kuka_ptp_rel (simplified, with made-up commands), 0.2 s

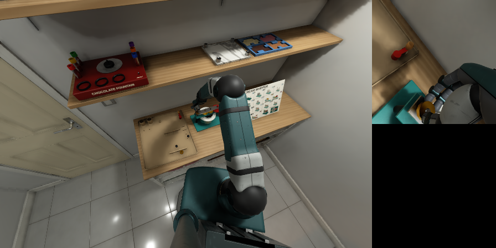R joints -19 56 87 15 -18, 624 195 177, -16 -25 -96, 81 53 -27, 12, tips 13 35 122, 24 63 124, 5 61 124. Torso joints 886. Base. Head 10 58. Camera 6 184 963, 52 9 -85, 17 -99 0

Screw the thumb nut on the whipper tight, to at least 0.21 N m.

PTP_REL {A1 0.38, A2 -0.03, A3 0.14, A4 -0.01, A5 6.30}
GRIP(0.0)
SET_thumb({thumb_x -0.2, thumb_y 2.3, thumb_z -1.2})
SET_index({index_x -0.7, index_y -1.5, index_z -0.7})
SET_middle({middle_x 0.0, middle_y -1.9, middle_z -1.0})
